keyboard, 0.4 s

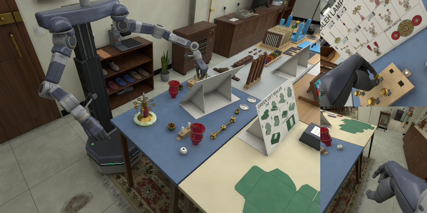R -274 764 721, 32 91 25, 60 1 -80, 24, tips 15 19 124, 15 74 125, 7 44 74, -10 40 66, -21 39 59. L 309 836 1410, 1 100 -1, -57 1 82, 3, tips 15 -34 125, 16 -59 126, 6 -44 74, -10 -40 66, -22 -39 60. Base. Camera 917, 0 63 78, 100 0 0

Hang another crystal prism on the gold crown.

R> x1 L> r3 x3 thumb 1 -13 -4 index 2 11 -5 middle 0 0 -4 ring 0 0 -4 little 1 -1 -4
